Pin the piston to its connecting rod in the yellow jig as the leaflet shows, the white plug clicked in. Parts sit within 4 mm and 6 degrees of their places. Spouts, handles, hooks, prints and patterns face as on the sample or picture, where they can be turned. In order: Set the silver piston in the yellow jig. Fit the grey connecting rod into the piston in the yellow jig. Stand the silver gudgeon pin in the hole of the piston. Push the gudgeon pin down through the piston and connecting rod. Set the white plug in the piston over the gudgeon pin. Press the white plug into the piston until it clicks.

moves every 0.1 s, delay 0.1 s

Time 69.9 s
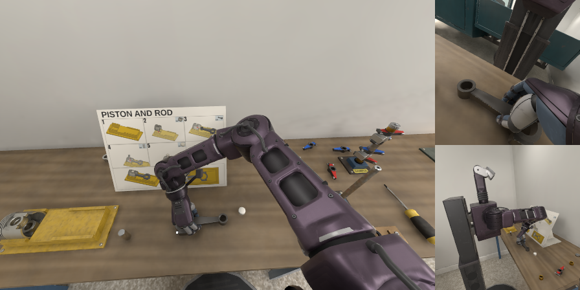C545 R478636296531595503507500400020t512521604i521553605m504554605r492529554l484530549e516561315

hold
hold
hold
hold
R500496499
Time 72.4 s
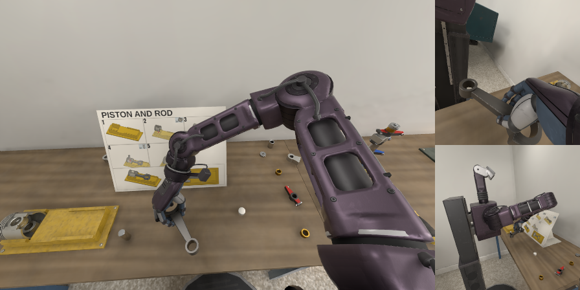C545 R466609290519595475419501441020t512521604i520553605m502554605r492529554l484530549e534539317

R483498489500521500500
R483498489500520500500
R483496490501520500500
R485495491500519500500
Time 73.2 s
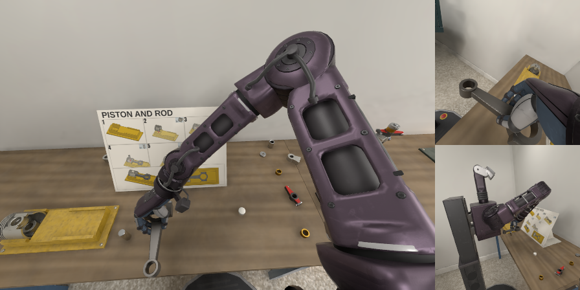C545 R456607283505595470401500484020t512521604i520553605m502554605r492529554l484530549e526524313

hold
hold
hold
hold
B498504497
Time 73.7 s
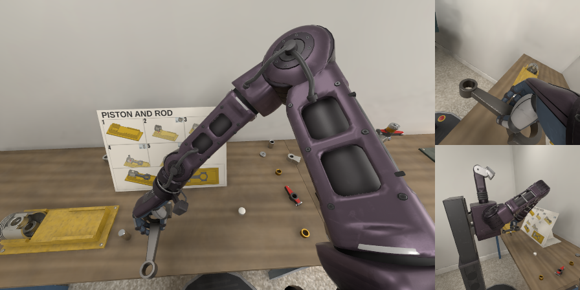C545 R455607283504595470401500487020t512521604i520553605m502554605r492529554l484530549e525522312

B494511492
B490520485
B486528479
B483535473
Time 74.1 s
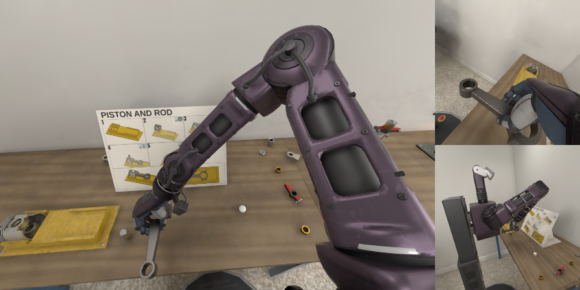C545 R455607283504595469401500487020t512521604i520553605m502554605r492529554l484530549e523522311

B480542468
B477548463
B474555458
B472559455
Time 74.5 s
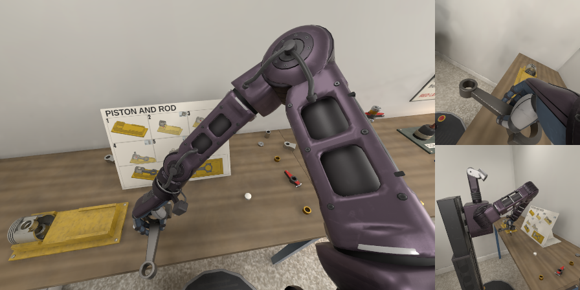C545 R455607283504595469401500487020t512521604i520553605m502554605r492529554l484530549e524522311

B471563453
B470565451
B469567449
B469567448
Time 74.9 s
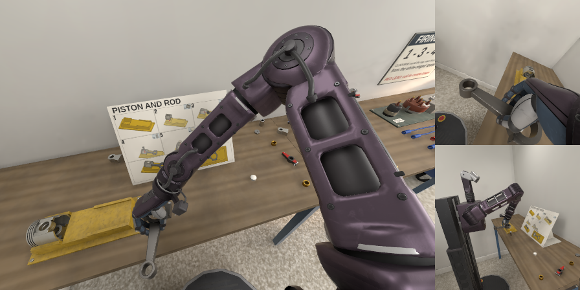C545 R455607283504595470401500487020t512521604i520553605m502554605r492529554l484530549e524522312

B469567449
B469566450
B471563453
B472559455
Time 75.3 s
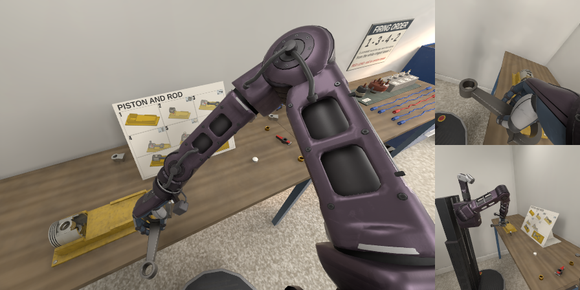C545 R455607283504595470401500487020t512521604i520553605m502554605r492529554l484530549e525523312

B474555458
B477548463
B480542468
B483535473
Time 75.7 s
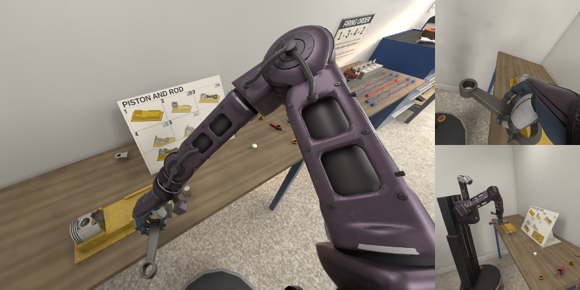C545 R455607283504595470401500487020t512521604i520553605m502554605r492529554l484530549e525523312

B486528478
B490520485
B494512491
hold
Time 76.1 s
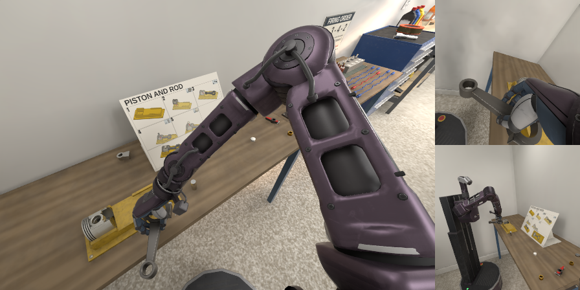C545 R455607283504595470401500487020t512521604i520553605m502554605r492529554l484530549e525523312

hold
hold
hold
hold
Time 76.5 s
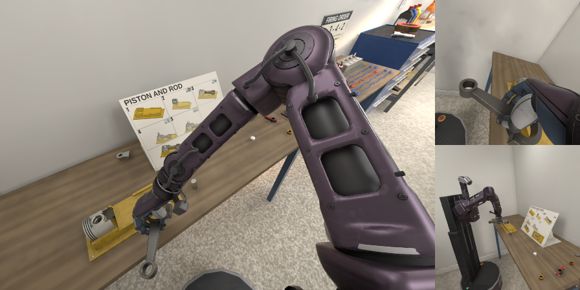C545 R455607283504595470401500487020t512521604i520553605m502554605r492529554l484530549e524522311

R497499501500502500500
R496499505500505500500
R493500511500509500500
R491500515501513500500
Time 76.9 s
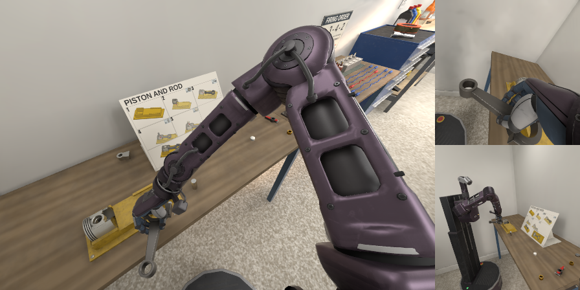C545 R454607284503595469401500489020t512521604i520553605m502554605r492529554l484530549e524522312

R487501520501517500500
R485501523501520499500
R484501525500521499500
R484500525500521500500
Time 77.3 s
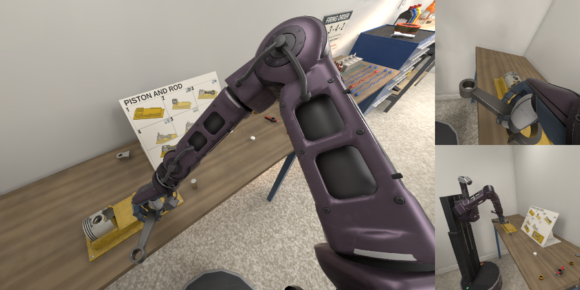C545 R450608291497595470400500509020t512521604i520553605m502554605r492529554l484530549e520519310

R484499526501521500500e484495493
R484500525501521500500
R484501525501521499500
R484502524501521500500e482499494
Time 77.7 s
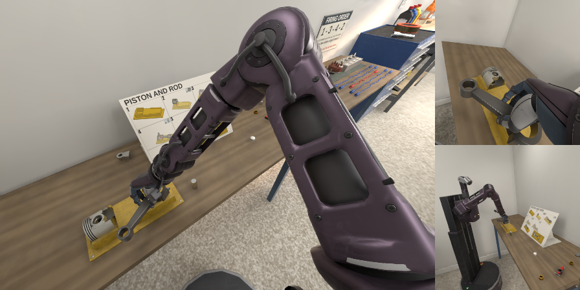C545 R444609301489595471407501536020t512521604i520553605m502554605r492529554l484530549e514517307

R485504522501521500500e482503495
R487509520501521500500e483508497
R491515516501519500500e484513499
R494520510500517499500e487518503
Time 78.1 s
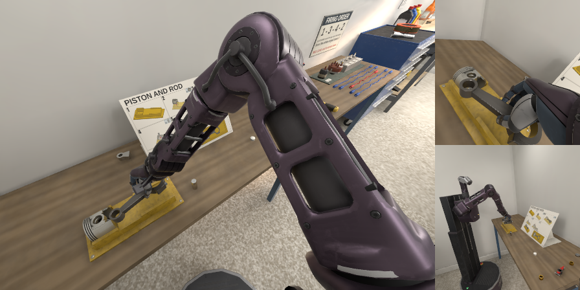C545 R438611310482595476420500560020t512521604i520553605m502554605r492529554l484530549e507519305

R497523504500514500500e491523506
R498521501500512500500e496524508
R500516499501508500500e499521507
R500510499501505500500e500515505
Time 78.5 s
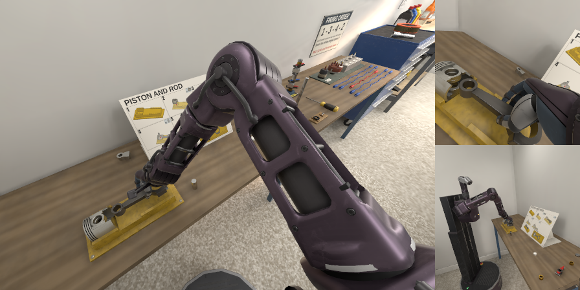C545 R436620313478595480434501575020t512521604i520553605m502554605r492529554l484530549e504527307

Re503509504
R500501499500501500500
hold
hold
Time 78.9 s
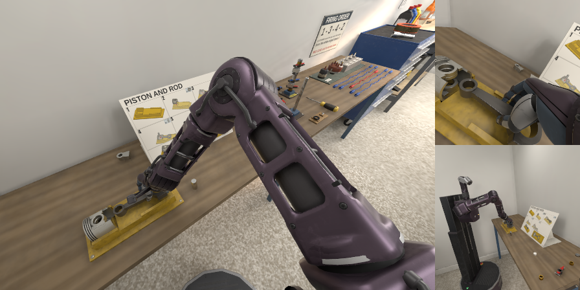C545 R436623313477596481437500578020t512521604i520553605m502554605r492529554l484530549e505531309

hold
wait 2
R501497499
hold
hold
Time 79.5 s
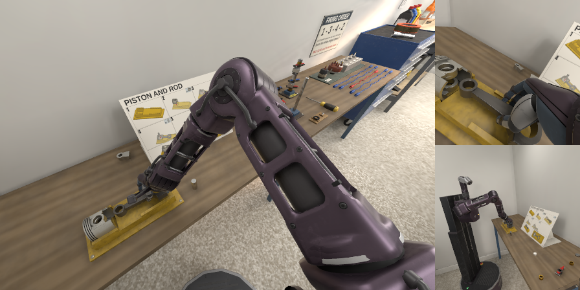C545 R436623313477596481437501578020t512521604i520553605m502554605r492529554l484530549e505531309

hold
R500500498e502504502
R500501498e503507503
R499503498500501499500e504509504
R497505497e501510503
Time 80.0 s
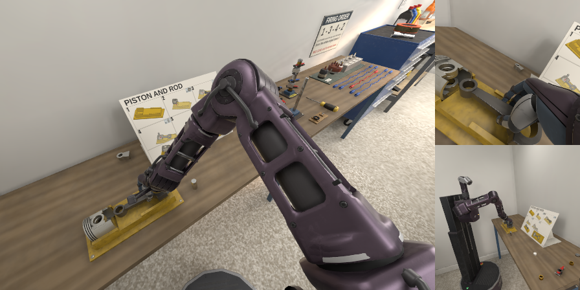C545 R436623313477596481437501578020t512521604i520553605m502554605r492529554l484530549e506532310

R495505495
R494504495
R491502493e495509500
R489502491e495510500
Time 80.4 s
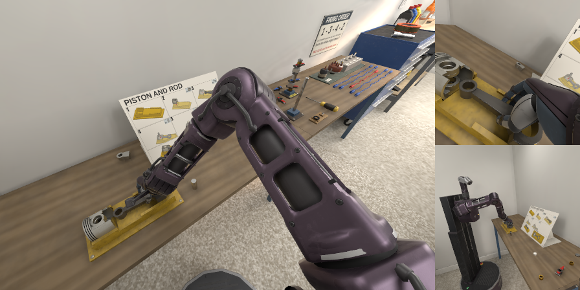C545 R435625312478596481438501578020t512521604i520553605m502554605r492529554l484530549e505535310

R487502489e495511500
R486501488e495512500
R485501488e495513500
R486501489e494511499
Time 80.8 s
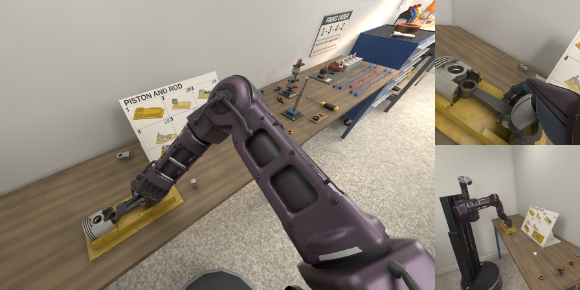C545 R430626309478596481438502578019t512522604i520554605m502554605r492529554l484530549e503539310

R488501491e495509499
R490500492e495509499
R493501494e499511501
R495501496e502510502
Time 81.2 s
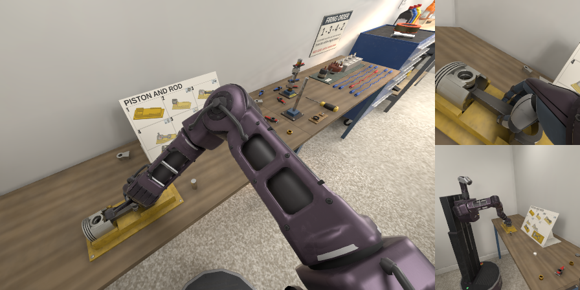C545 R426626306478596481438502578019t512522604i520554605m502554605r492529554l484530549e501542310

Re502510502
hold
hold
hold
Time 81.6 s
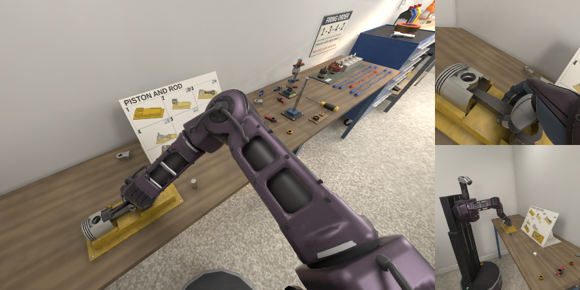C545 R425626305478596481438502578019t512522604i520554605m502554605r492529554l484530549e502545311

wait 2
R499501499e503507502
R498501499e505510503
R497501499e503510502
R497500500e504508502
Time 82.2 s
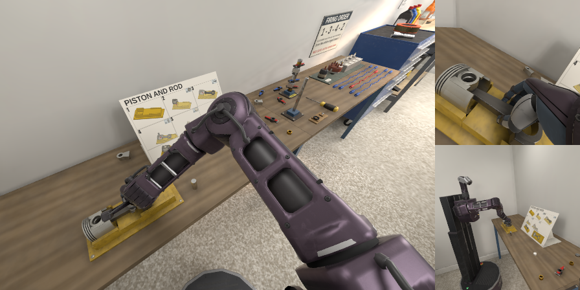C545 R424626305478596481438502578019t512522604i520554605m502554605r492529554l484530549e503547311

Re504507502
hold
R500498500
hold
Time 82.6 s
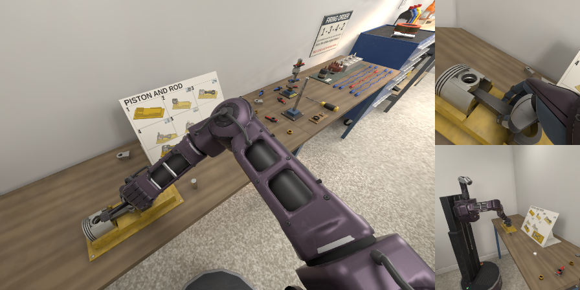C545 R424626305478596481438501578020t512522604i520553605m502554605r492529554l484530549e504549312

hold
Re504505502
hold
R501499499e505508502
Re505509502
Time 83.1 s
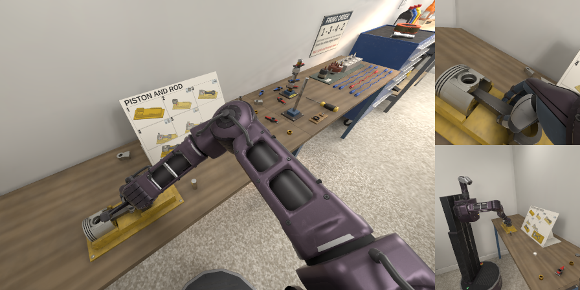C545 R424627305478596481438501578020t512522604i520554605m502554605r492529554l484530549e505551312

hold
R501498499e506508502
Re503505501
hold
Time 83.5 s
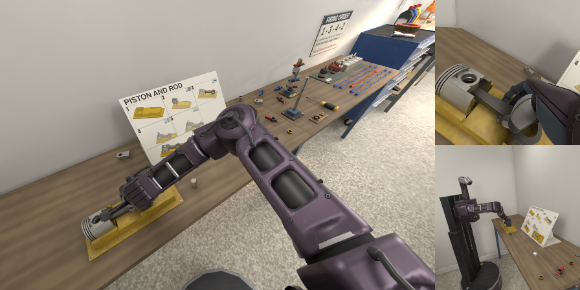C545 R424626305478596481438501578020t512522604i520554605m502554605r492529554l484530549e507553313

hold
hold
hold
R500500499t502519494i499491497m501490496l500500501
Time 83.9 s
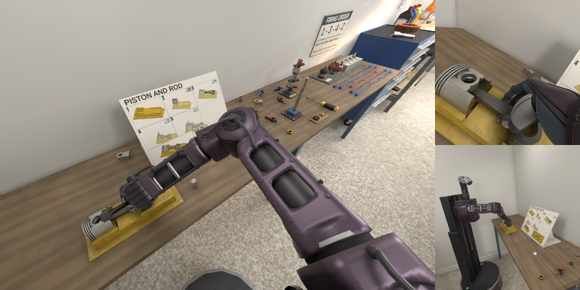C545 R424626305478596481438501578020t512522604i520554605m502554605r492529554l484530549e507555313

Rt500501500i500499500m500499500l500501500
Rt500498500i500502500m500502500l501500500
Rt500497500i500505500m499504500l501500500
Rt501495500i500508500m500508500r500501501l500501500
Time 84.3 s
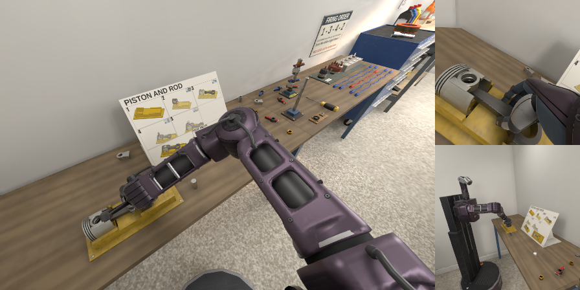C545 R424626305478596481438501578024t512519605i520555605m502556605r492529554l483530549e507555313

Rm502507500r500501500
Rt501498500m503503500r500501500
Rt500501500m503500500r500501500l500501500
R500499499r500501500
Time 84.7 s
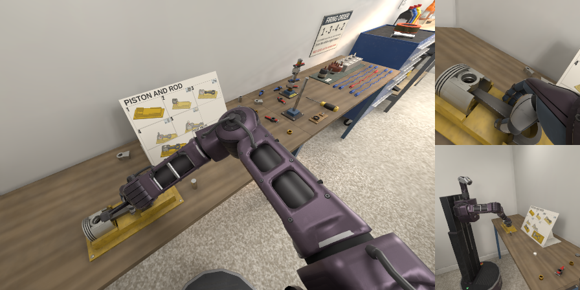C545 R424626305478596481438501578035t513515605i520562605m504562605r492530554l483531549e507555313

R500497499m501500500r500501500l500501500
R500491499r500501500e506501502
R500483499r500501500l500501501e509502503
R500475499r500501500e512501504
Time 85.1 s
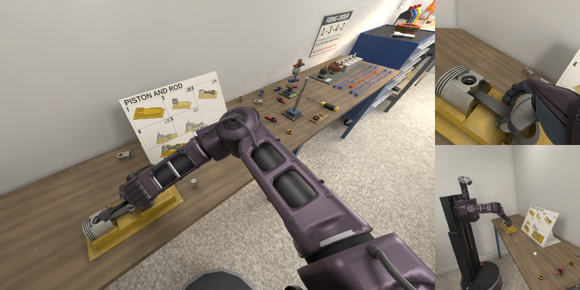C545 R424624305478596481438501578033t512516605i520563605m505562605r492531554l483532549e508555313

R500468499r500501500e512499504
R500469500e509499503
R499476499r499501501e507502502
R499485499e504503501
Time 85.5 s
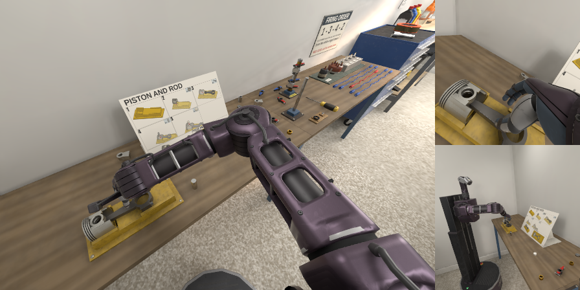C545 R424613305478596481438501578033t512516605i520563605m505562605r492532554l482533550e511555314

Re502507500
R500498499r500501501
hold
hold
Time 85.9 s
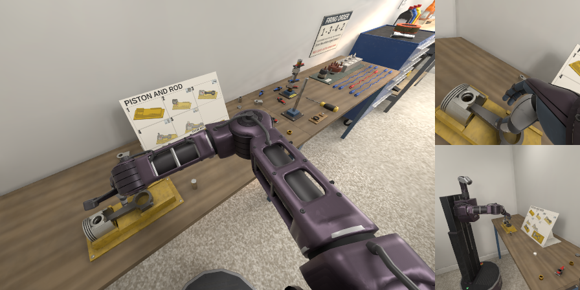C545 R424611305478596481438501578033t512516605i520563605m505562605r492533555l482533550e513557315

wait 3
Rt500498501i499504501m500497498
Rt500489501i497512501m499486489
Rt500480500i496520500m499476473
Rt500478498i495521498m500480465
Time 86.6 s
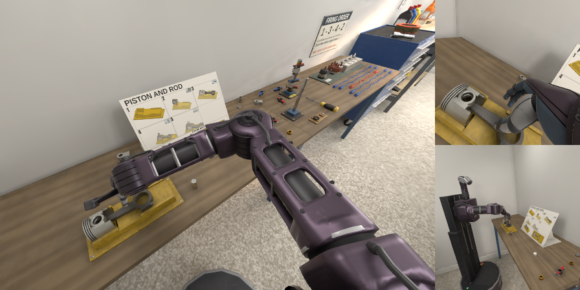C545 R424611305478596481438501578039t512510606i519571607m504552598r492534556l482533550e513557315

Rt500483497i495514497m501490471
Rm501498487
Rm501499495
Rm500500497
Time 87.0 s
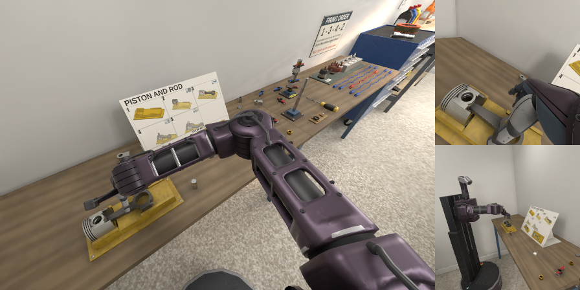C545 R424611305478596481438501578059t512490603i513586605m505537565r492534556l482533550e513557315

hold
hold
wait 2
R504500501499502501500t500518501i499488500
R511499504499504502500
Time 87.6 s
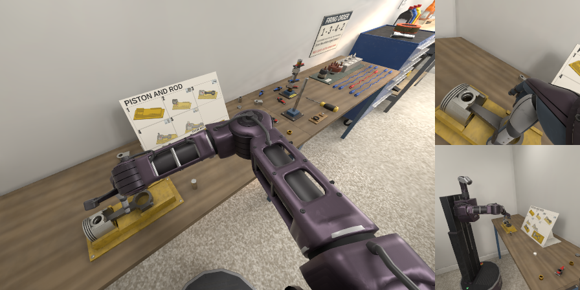C545 R424611305478596481438501578058t512490603i513585605m505537563r492534556l482533550e513557315

R523499510499507503500t500515501i500490500
R534500514499510505500t500513500i500491499
R546501519498514506500t500507500i500490500
R554501522497517508500t500506500i500495500e558511503
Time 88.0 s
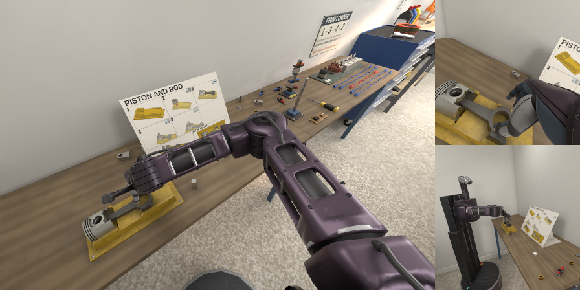C545 R433611310471594482446499584030t512511604i512569605m505537563r492534556l482533550e521559316

R557500524497518508500t500503500i500496500e563511499
R557501524497518508500t500499500e562510494
R557502524497518508500t501508499i501488498m500500499r500500499l500500499e563510489
R556505523498518508500t501500500i500499500m501500500l500501500e559511484
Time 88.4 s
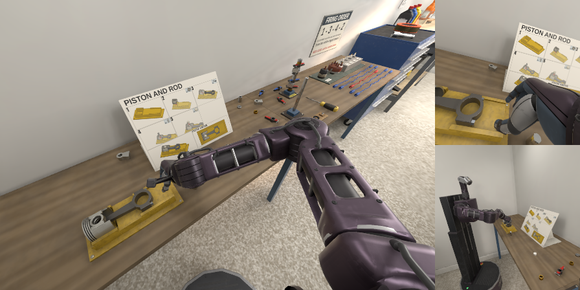C545 R454611319458590487468498595024t512514604i512564605m505537562r492534556l482533550e544563316

R551510521498517508500t501512498i501490498m500500499r500500499l500500499e553513481
R545516518498516507500t500498501i500504501m500500501r500500501l500500501
R534521514498513505500r500500501
R523522509498510504500
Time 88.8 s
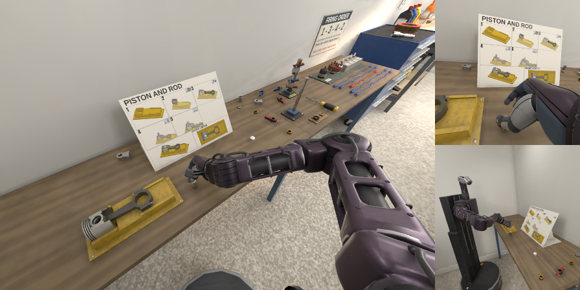C545 R473615327447584495489499599016t513519604i513559605m505537562r492534555l482533550e564568310

R511518505499507503500
R504512502
R500506500
hold
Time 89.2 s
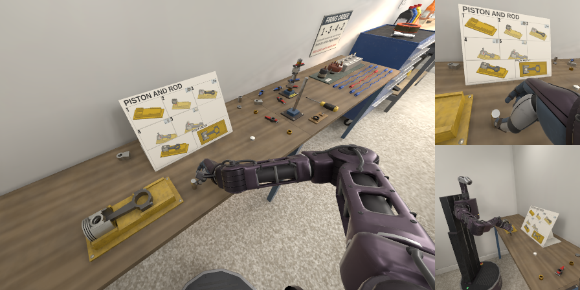C545 R477621330443582498497500600021t513516605i513563605m505537563r492534556l482533550e570574305

hold
R499500499
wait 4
R498500499
hold
R498500500500501500500
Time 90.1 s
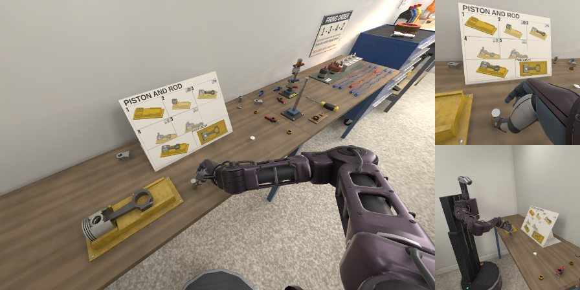C545 R477622329443582498497500600021t513516605i513563605m505537563r492534556l482533550e570574305

hold
hold
hold
R498501499
R497503499
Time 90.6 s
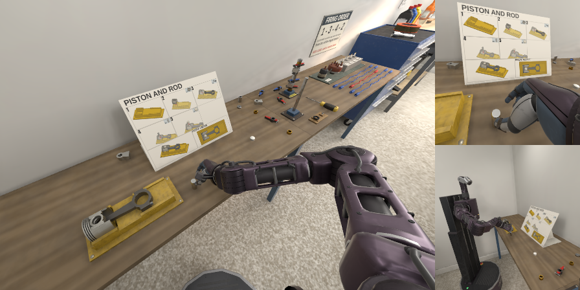C545 R477622330443582499498500600021t513516605i513563605m505537563r492534556l482533550e569575305

R495508499500499499500
R493512500
R491514499
R491513499e491507502
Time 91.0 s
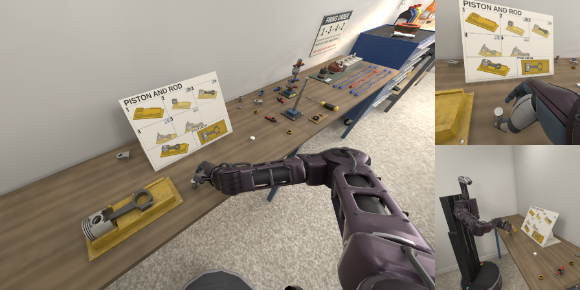C545 R475625330444583498497500600021t513516605i513563605m505537563r492534556l482533550e568576306

R493509499
R496506500
hold
R499501499
